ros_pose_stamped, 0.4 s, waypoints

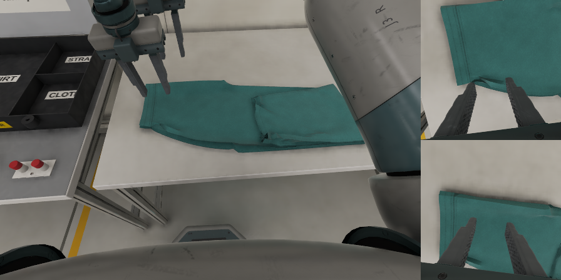R 666 88 151, -7 -10 -99, 1 -100 10, 50. L 505 122 153, 8 -10 -99, 1 -99 10, 51. Base. Head -3 57. Camera 126 -1 493, 54 -3 -84, -5 -100 0
right_pose: {position: {x: 0.6658, y: 0.0881, z: 0.1512}, orientation: {x: 0.998, y: 0.002, z: -0.037, w: 0.049}}
right_gripper: {position: 0.0496}
left_pose: {position: {x: 0.5046, y: 0.1225, z: 0.1529}, orientation: {x: 0.998, y: 0.006, z: 0.039, w: 0.052}}
left_gripper: {position: 0.0508}
base: {forward: 0.0000, left: 0.0000, turn_left: 0.000}
head: {pan: -0.049, tilt: 0.999}

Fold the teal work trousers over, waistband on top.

right_pose: {position: {x: 0.6657, y: 0.0881, z: 0.1512}, orientation: {x: 0.998, y: 0.002, z: -0.037, w: 0.048}}
left_pose: {position: {x: 0.5033, y: 0.0964, z: 0.1530}, orientation: {x: 0.998, y: 0.006, z: 0.040, w: 0.053}}
base: {forward: 0.0009, left: 0.0212, turn_left: 0.000}
head: {pan: -0.052, tilt: 0.999}
